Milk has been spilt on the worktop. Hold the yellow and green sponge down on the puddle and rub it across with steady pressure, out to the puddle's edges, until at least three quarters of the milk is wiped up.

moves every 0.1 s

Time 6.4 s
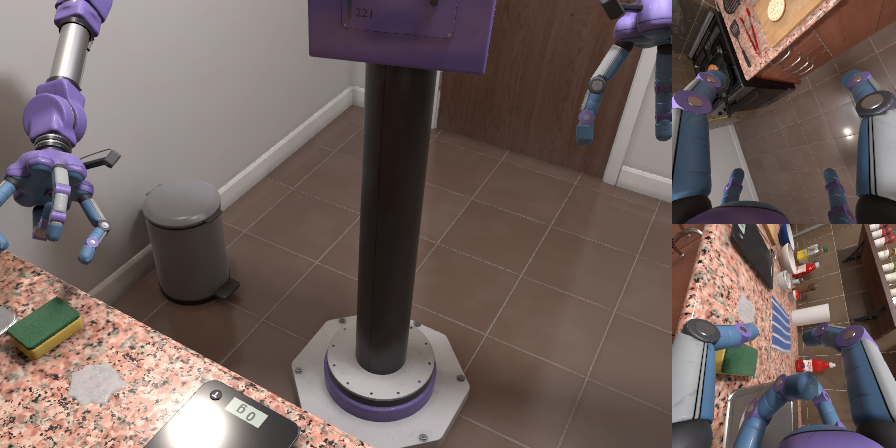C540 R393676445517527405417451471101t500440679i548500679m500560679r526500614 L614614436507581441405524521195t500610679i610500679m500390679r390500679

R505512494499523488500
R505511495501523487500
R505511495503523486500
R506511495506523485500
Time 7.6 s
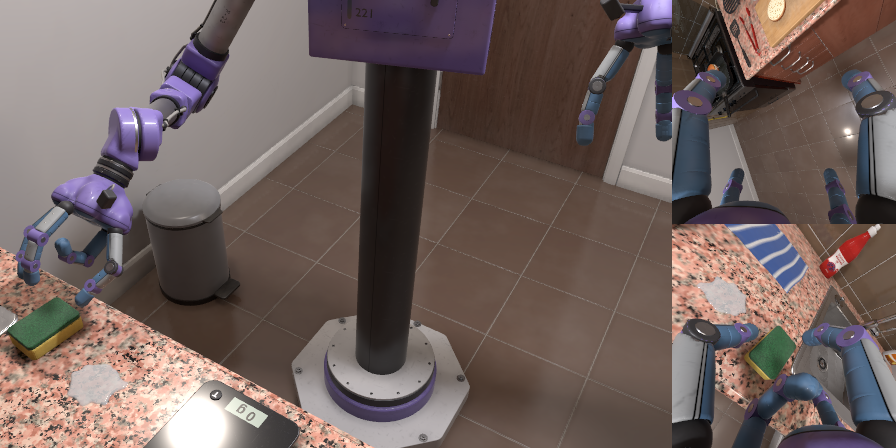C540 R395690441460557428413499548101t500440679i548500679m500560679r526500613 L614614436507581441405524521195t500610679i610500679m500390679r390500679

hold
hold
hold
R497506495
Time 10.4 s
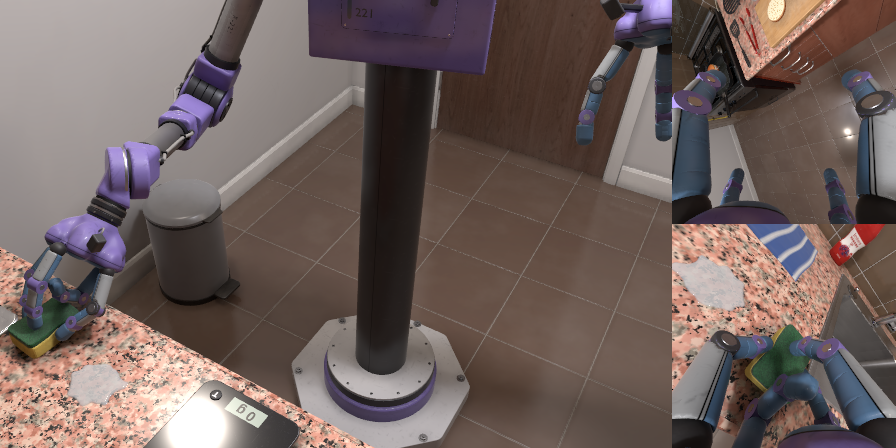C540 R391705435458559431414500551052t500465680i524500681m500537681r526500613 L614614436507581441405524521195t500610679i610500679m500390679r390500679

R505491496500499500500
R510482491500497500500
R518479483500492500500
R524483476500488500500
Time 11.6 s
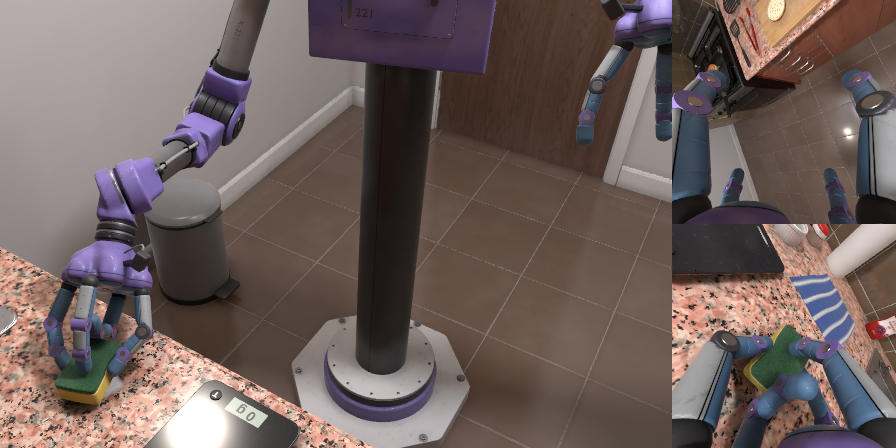C540 R415702412490558419401500512052t500465680i522500680m499537680r526500613 L614614436507581441405524521195t500610679i610500679m500390679r390500679

R503508498
hold
hold
hold
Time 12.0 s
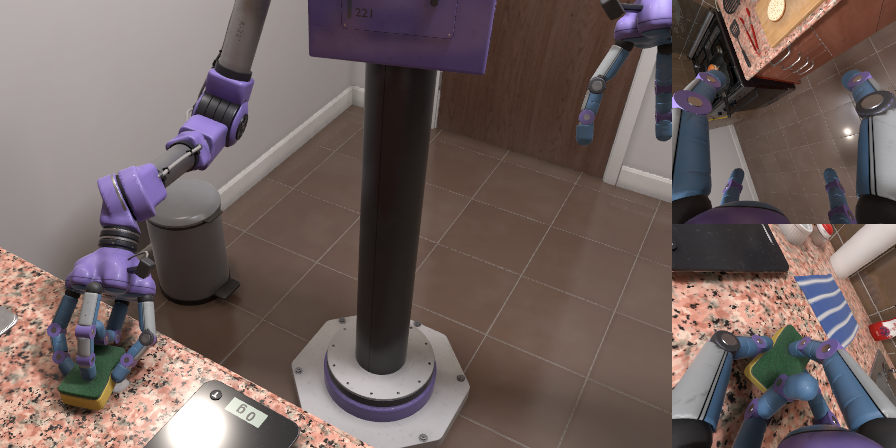C540 R416705411491558419401500511052t500465680i522500680m499537680r526500613 L614614436507581441405524521195t500610679i610500679m500390679r390500679

R501502502
R502504507
R496505510
R485504511
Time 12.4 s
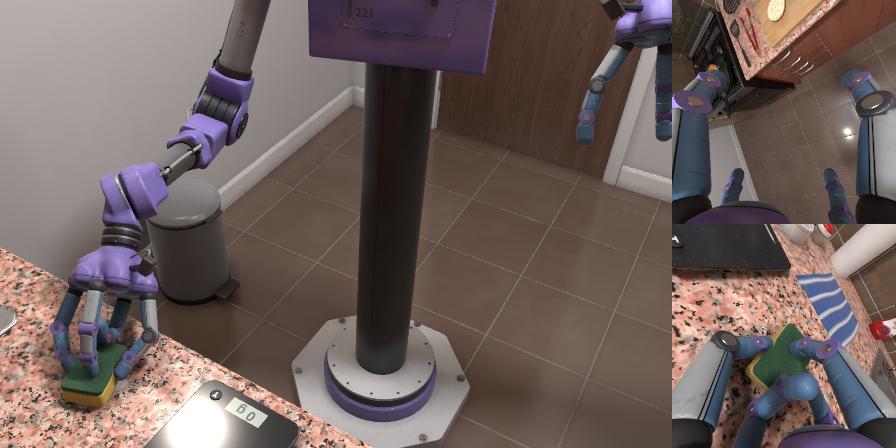C540 R416706413491558419401500511052t500465680i523500681m501537680r526500613 L614614436507581441405524521195t500610679i610500679m500390679r390500679

R478503506
R478503496
R486503488500500500500
R496503483
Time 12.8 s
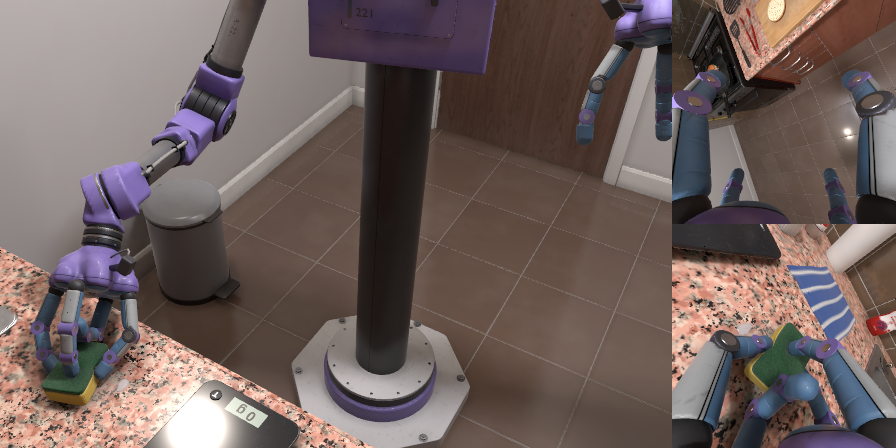C540 R409706412491557419401500511051t500465680i523499680m500535680r526500613 L614614436507581441405524521195t500610679i610500679m500390679r390500679

R507503483
R518503485
R526503490
R530503495
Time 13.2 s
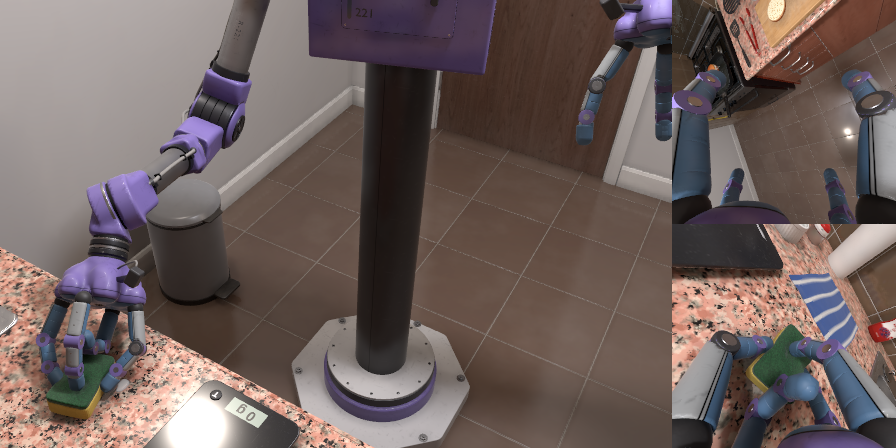C540 R414706407491557418401500511051t500466680i523501680m501537680r526500613 L614614436507581441405524521195t500610679i610500679m500390679r390500679

R528503502
R523503509
R514503514
R504504517502500499500
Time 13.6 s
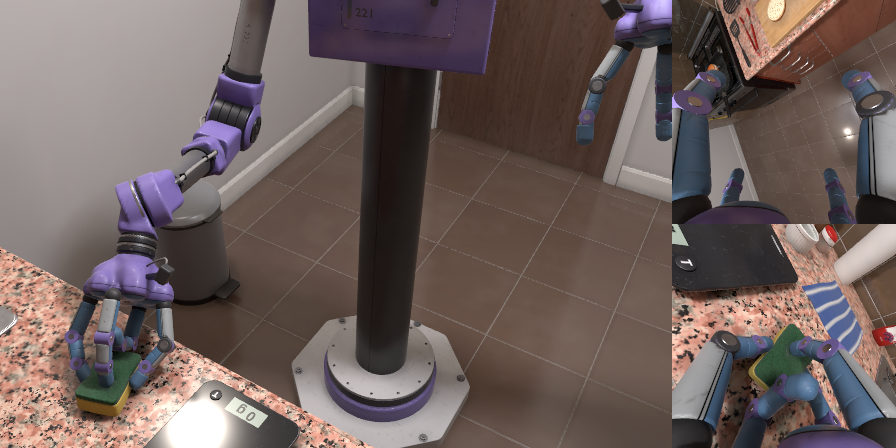C540 R424706409491557418401500511052t500466680i524500681m501537681r526500613 L614614436507581441405524521195t500610679i610500679m500390679r390500679

R492504517
R482504515
R474504511
R470504505
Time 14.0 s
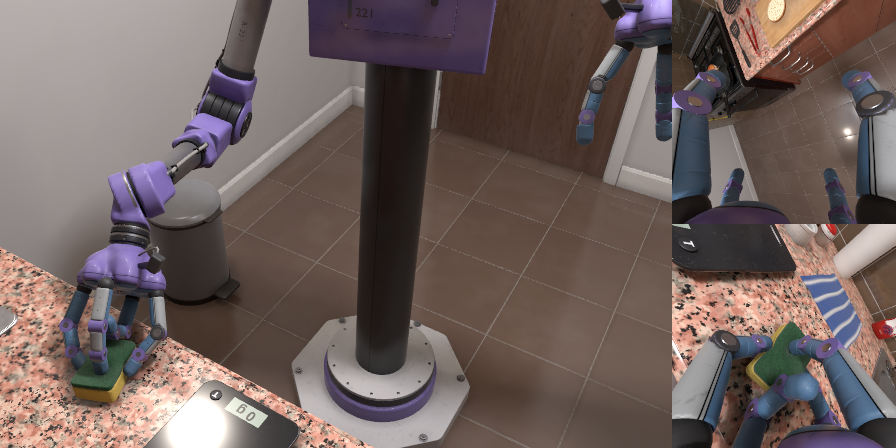C540 R419706415491558419401500511052t500465680i524499681m501536680r526500613 L614614436507581441405524521195t500610679i610500679m500390679r390500679

R471504498500500500500
R476504492
R485504487500500501500
R495503483
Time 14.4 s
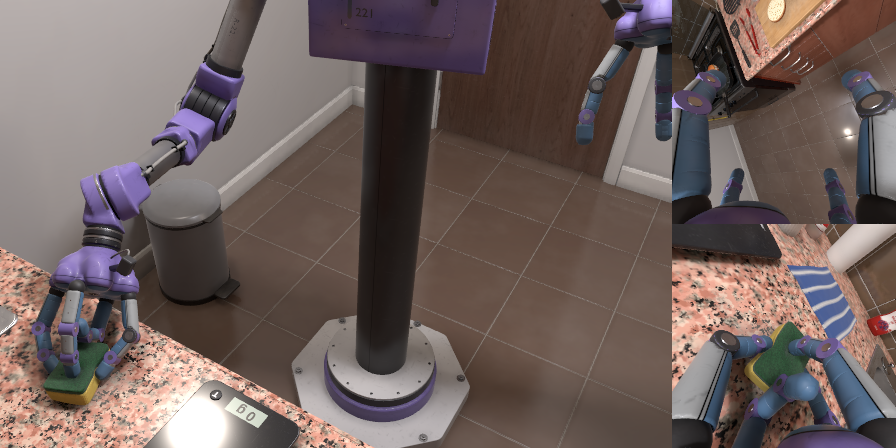C540 R409706412492557418401500510051t500465680i523498681m501535680r526500613 L614614436507581441405524521195t500610679i610500679m500390679r390500679

R507503483
R517504485
R525504489
R530503495
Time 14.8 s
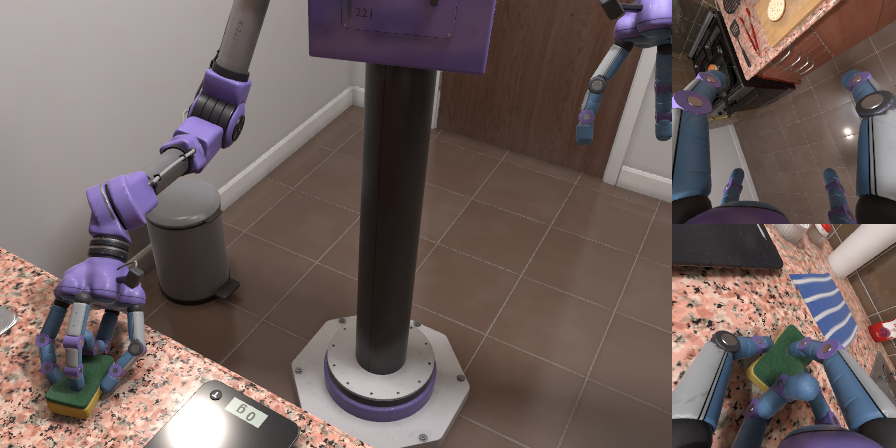C540 R414706407491557418401500511051t500466680i523501680m501537680r526500613 L614614436507581441405524521195t500610679i610500679m500390679r390500679

R529503502
R524504509
R514504514
R504504517502500499500
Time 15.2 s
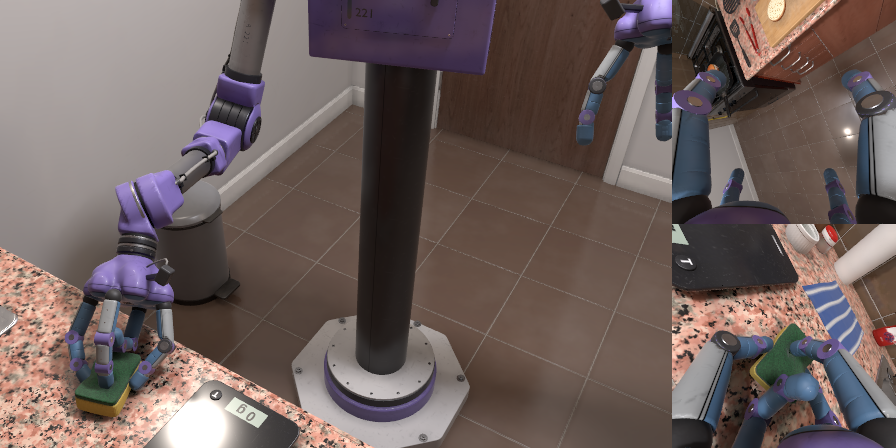C540 R423706409491557418401500511052t500466680i524501681m502537681r526500613 L614614436507581441405524521195t500610679i610500679m500390679r390500679

R492504517
R482504515
R481504512
R488504507
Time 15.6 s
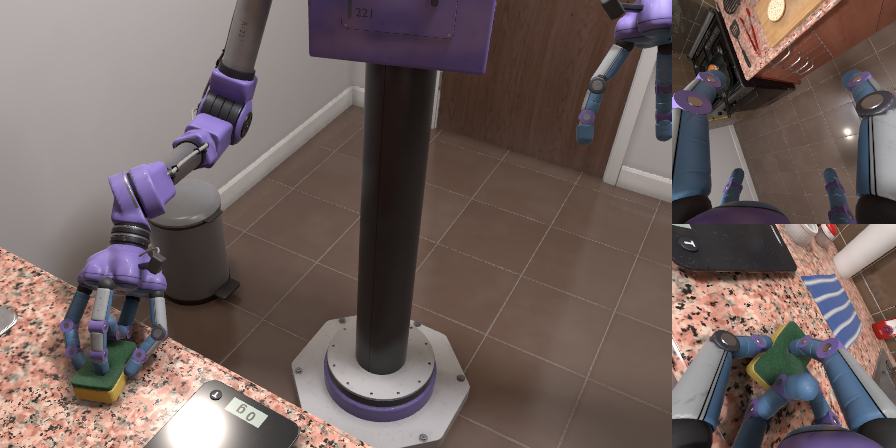C540 R419707415491558419401500511052t500464680i525499681m502536680r526500613 L614614436507581441405524521195t500610679i610500679m500390679r390500679

hold
hold
hold
R495492504501501500500
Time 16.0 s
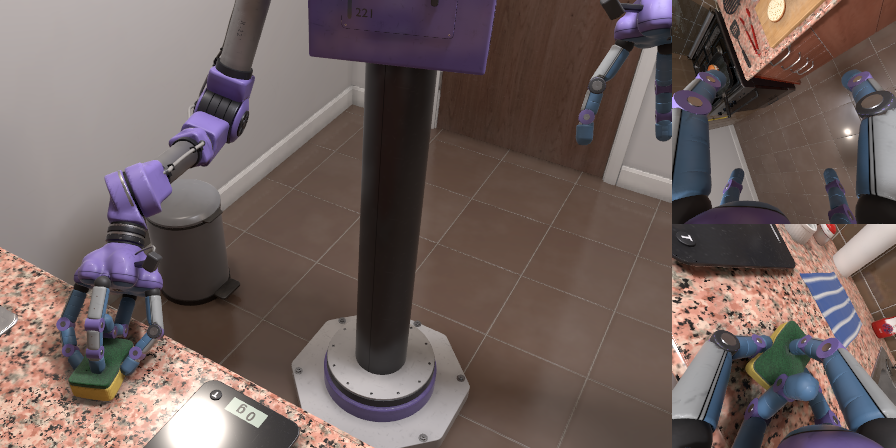C540 R418707415492558419401501511052t500464680i525499681m502536680r526500613 L614614436507581441405524521195t500610679i610500679m500390679r390500679

R489485508501503500500
R481481514501508500500
R474482519500513500500
R472486521500516500500
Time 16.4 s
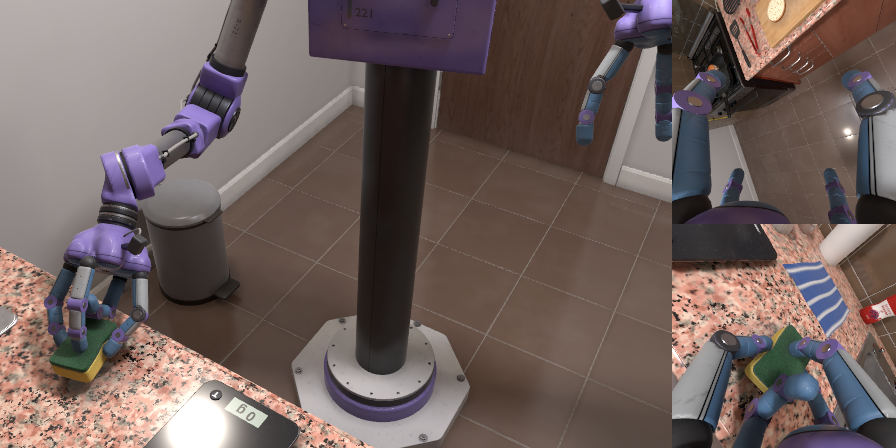C540 R410700421483558421402501522052t500465680i522500680m499536680r526500613 L614614436507581441405524521195t500610679i610500679m500390679r390500679

R472494521501516500500
R472500520501517501500
R472505520500517501500
R476511518500513501500
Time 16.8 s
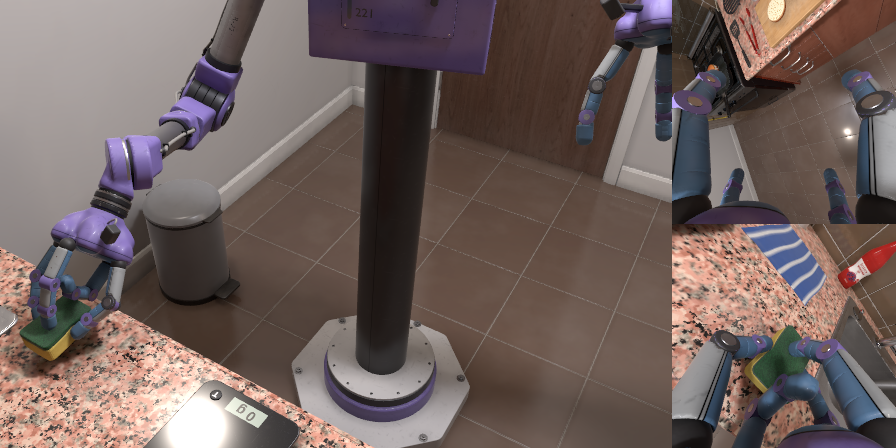C540 R399699429467559426409500541052t500465680i522500680m499536680r526500613 L614614436507581441405524521195t500610679i610500679m500390679r390500679

R481515514500509500500
R487516509500505500500
R493513505
R497507502
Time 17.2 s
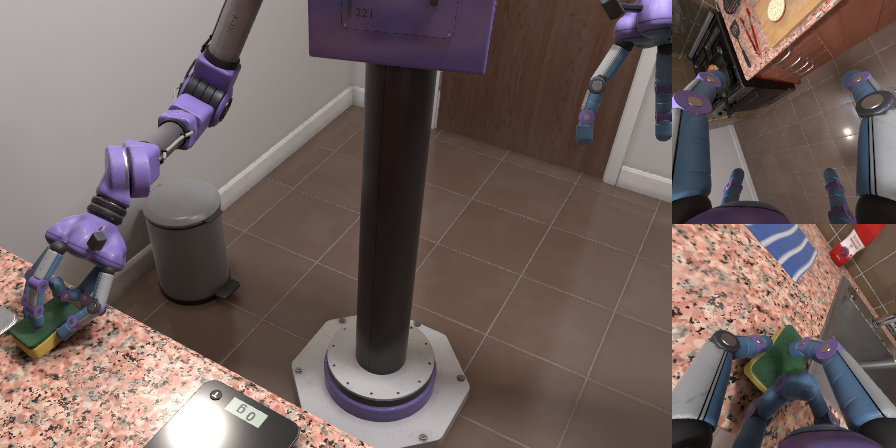C540 R391705435459559430414501551052t500465680i522500680m499536680r526500613 L614614436507581441405524521195t500610679i610500679m500390679r390500679

R499503501501501500500
hold
hold
R500501500500500500500t500488499i507500500m500507499
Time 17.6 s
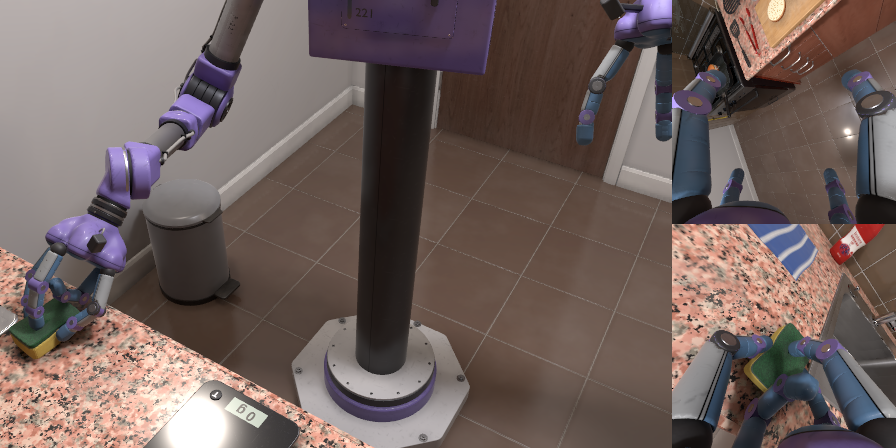C540 R391705435458559431415500552052t500465680i522499680m500536680r526500613 L614614436507581441405524521195t500610679i610500679m500390679r390500679

hold
Rt500487499i507501500m500507499
Rt500483499i507501499m500508499
Rt500483499i507501499m500509499
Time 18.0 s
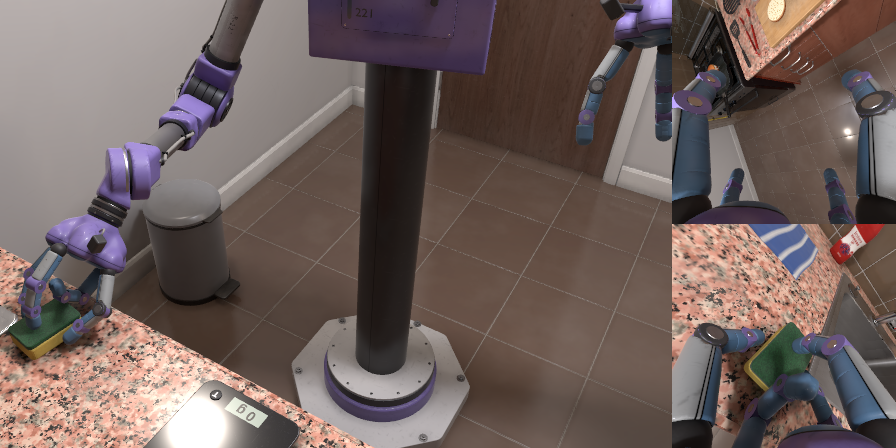C540 R391706435458559431415500552077t500448679i530500680m500544679r526500613 L614614436507581441405524521195t500610679i610500679m500390679r390500679

Rt500487500i507500499m500510500
Ri507500499m500511501
Ri507500498m500512500
Ri508500499m500511500
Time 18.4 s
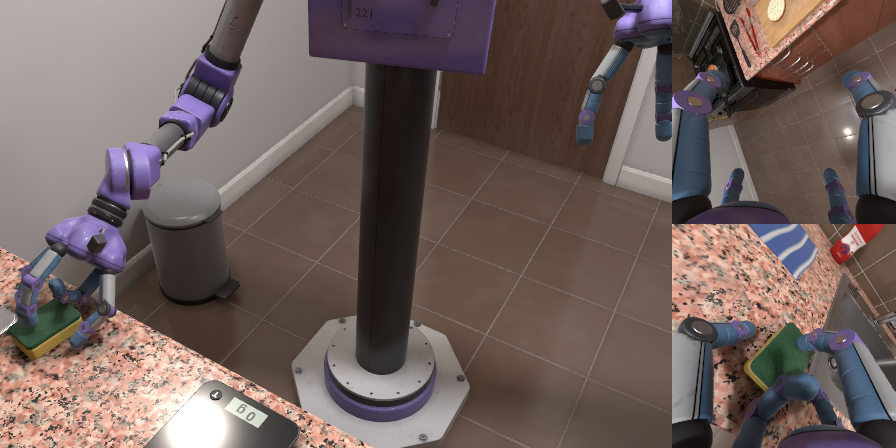C540 R391706435458559431415500552102t500435679i538500678m500557679r526500613 L614614436507581441405524521195t500610679i610500679m500390679r390500679

Ri510500501m500508500
Ri512500501
Ri511500501
R500499500
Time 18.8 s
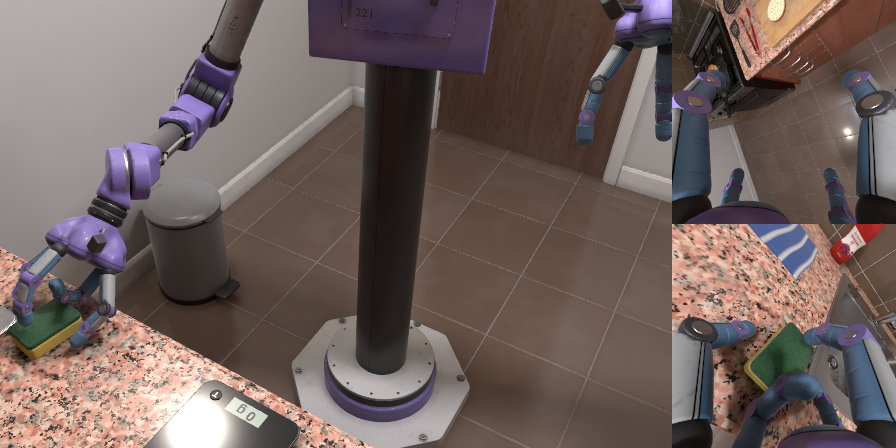C540 R391706435458559431415500552110t500435679i549500679m500564679r526500613 L614614436507581441405524521195t500610679i610500679m500390679r390500679

R501490501
R502479503
R504467507
R507461512
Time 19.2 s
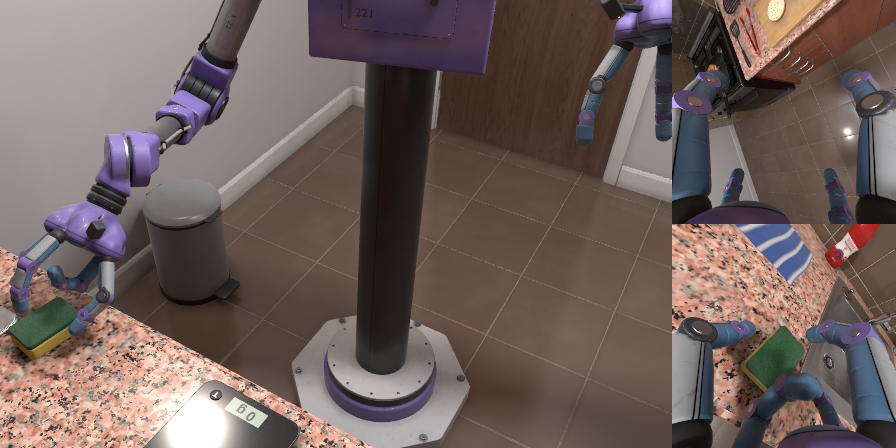C540 R392700436458559431415500552110t500435679i554500679m500564679r526500613 L614614436507581441405524521195t500610679i610500679m500390679r390500679

R511460518
R514462523
R516465526
R517469527
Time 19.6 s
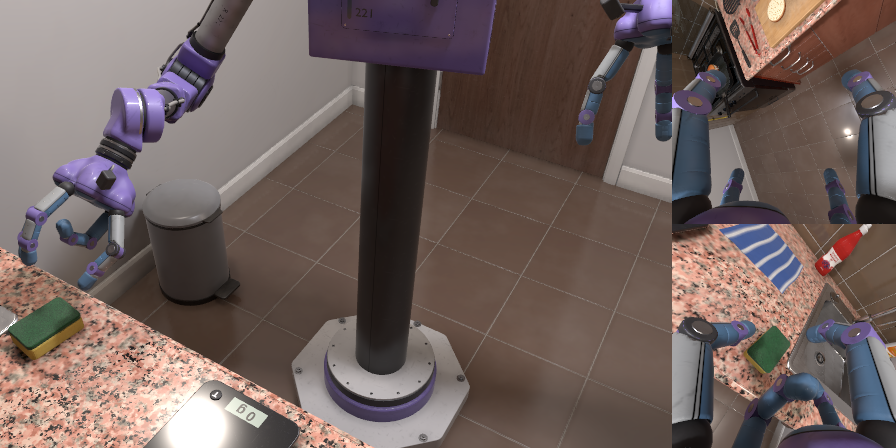C540 R398681445458559431415500552110t500435679i554500679m500564679r526500613 L614614436507581441405524521195t500610679i610500679m500390679r390500679

R515476525
R512482521
R507490512
hold
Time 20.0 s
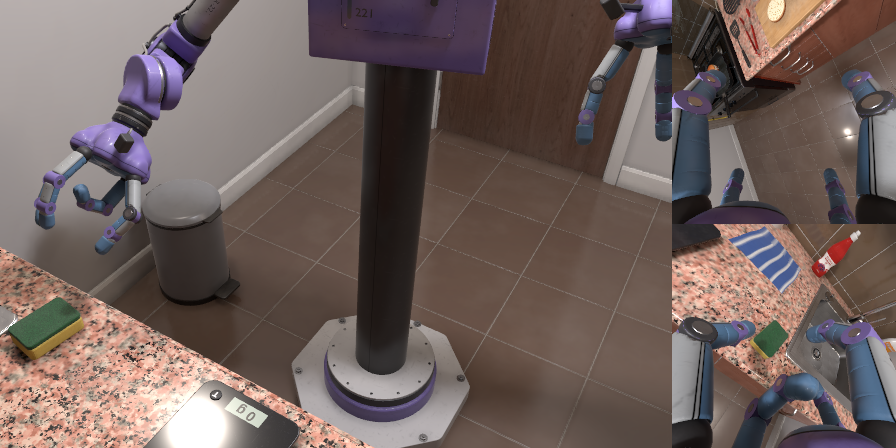C540 R403673454458559431414500552110t500435679i554500679m500564679r526500613 L614614436507581441405524521195t500610679i610500679m500390679r390500679

hold
hold
hold
hold
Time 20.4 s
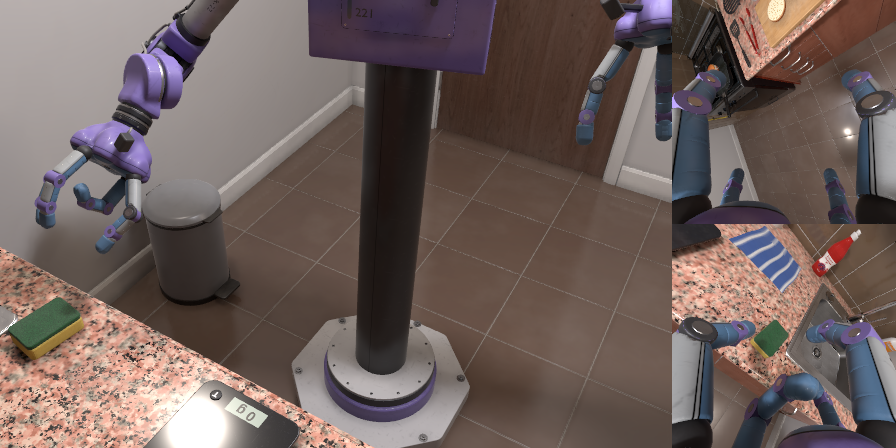C540 R403673454458559431415500552110t500435679i554500679m500564679r526500613 L614614436507581441405524521195t500610679i610500679m500390679r390500679

hold
hold
hold
hold
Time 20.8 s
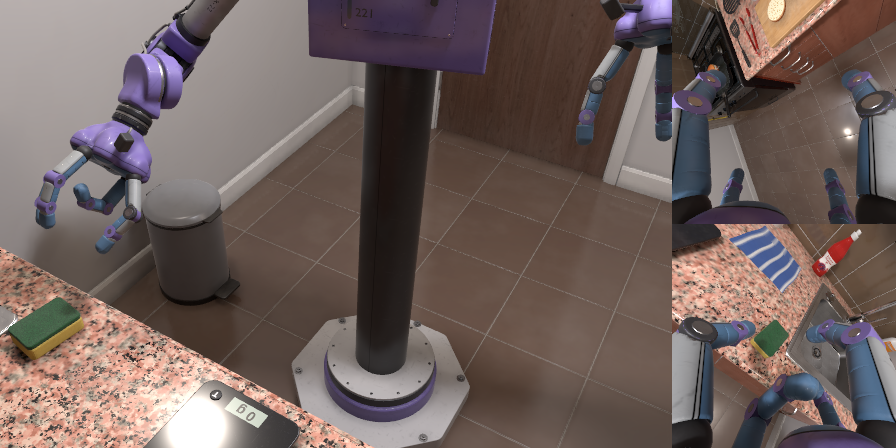C540 R403673454458559431414500552110t500435679i554500679m500564679r526500613 L614614436507581441405524521195t500610679i610500679m500390679r390500679

hold
hold
hold
hold
